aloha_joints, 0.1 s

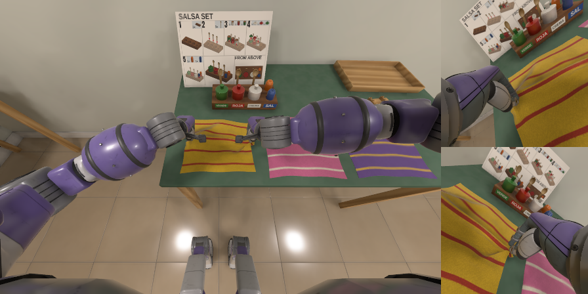R joints 96 45 -110 122 23 -72 98, 446 -116 46, 2 0 -100, 100 -2 2, 0, tips 14 41 122, 22 53 126, 4 53 125, -13 52 122. L joints 53 41 -58 121 14 -82 63, 450 110 47, 2 0 -100, -100 2 -2, 0, tips 13 -44 122, 17 -51 125, 3 -44 123, -12 -47 121. Torso joints 469. Base. Head 0 60. Camera 134 0 521, 50 0 -87, 0 -100 0
[0.925, 0.708, -1.018, 2.113, 0.253, -1.429, 1.095, 0.00, 0.013, -0.044, 0.122, 0.017, -0.051, 0.125, 0.003, -0.044, 0.123, -0.012, -0.047, 0.121, 1.677, 0.779, -1.915, 2.129, 0.403, -1.259, 1.709, 0.00, 0.014, 0.041, 0.122, 0.022, 0.053, 0.126, 0.004, 0.053, 0.125, -0.013, 0.052, 0.122, 0.469, 0.000, 0.000, 0.000, 0.000, 1.048]

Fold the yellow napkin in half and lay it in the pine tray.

[0.925, 0.708, -1.018, 2.113, 0.253, -1.428, 1.095, 0.00, 0.018, -0.063, 0.112, 0.019, -0.037, 0.118, 0.005, -0.039, 0.121, -0.012, -0.048, 0.121, 1.669, 0.761, -1.910, 2.126, 0.402, -1.273, 1.716, 0.38, 0.014, 0.017, 0.124, 0.022, 0.076, 0.127, 0.004, 0.075, 0.126, -0.013, 0.077, 0.122, 0.469, 0.000, 0.000, 0.000, 0.000, 1.048]
